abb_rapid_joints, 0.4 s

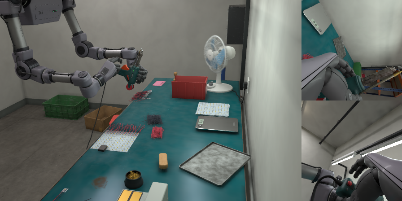R joints -1 -1 89 115 -67 -82, 441 10 330, 23 95 -22, 38 12 92, 59, tips 15 8 124, 24 84 125, 5 81 125, -11 41 61, -27 39 56. L joints 14 -3 77 81 -61 38, 552 5 316, -5 -96 26, -85 17 49, 42, tips 15 -13 124, 22 -68 126, 5 -72 126, -13 -75 121, -34 -77 109. Torso joints 674. Base. Camera 1023 -1334 683, -27 90 -35, 96 27 -4
T_ROB_R: MoveAbsJ [-0.9,-0.8,88.6,114.8,-66.5,-82.1], vmax, fine, tool0;
T_ROB_R: g_MoveTo 59.2;
T_ROB_R: Set_thumb [14.7,8.3,124.1];
T_ROB_R: Set_index [23.8,83.6,125.4];
T_ROB_R: Set_middle [5.0,81.4,125.3];
T_ROB_R: Set_ring [-11.5,41.1,61.4];
T_ROB_R: Set_little [-27.4,39.0,55.6];
T_ROB_L: MoveAbsJ [14.1,-2.9,77.1,81.0,-60.9,37.5], vmax, fine, tool0;
T_ROB_L: g_MoveTo 41.6;
T_ROB_L: Set_thumb [14.5,-13.4,124.4];
T_ROB_L: Set_index [22.3,-67.7,125.5];
T_ROB_L: Set_middle [5.0,-72.3,125.6];
T_ROB_L: Set_ring [-13.3,-75.1,121.4];
T_ROB_L: Set_little [-34.3,-76.9,109.1];
Set_torso [673.6];
Set_base [0.0,0.0,0.0];

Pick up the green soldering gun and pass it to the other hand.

T_ROB_R: MoveAbsJ [1.5,-0.5,86.1,115.1,-66.6,-82.3], vmax, fine, tool0;
T_ROB_R: g_MoveTo 80.1;
T_ROB_R: Set_thumb [15.2,-1.0,124.2];
T_ROB_R: Set_index [24.8,94.1,125.4];
T_ROB_R: Set_middle [5.0,93.2,125.3];
T_ROB_R: Set_ring [-11.5,40.2,65.3];
T_ROB_R: Set_little [-27.5,38.2,58.6];
T_ROB_L: MoveAbsJ [14.1,-2.9,77.2,80.9,-60.9,37.7], vmax, fine, tool0;
T_ROB_L: g_MoveTo 26.9;
T_ROB_L: Set_thumb [18.6,-58.5,110.2];
T_ROB_L: Set_index [20.4,-43.5,116.4];
T_ROB_L: Set_middle [5.0,-57.7,121.1];
T_ROB_L: Set_ring [-13.3,-69.3,120.3];
T_ROB_L: Set_little [-34.4,-74.4,109.3];
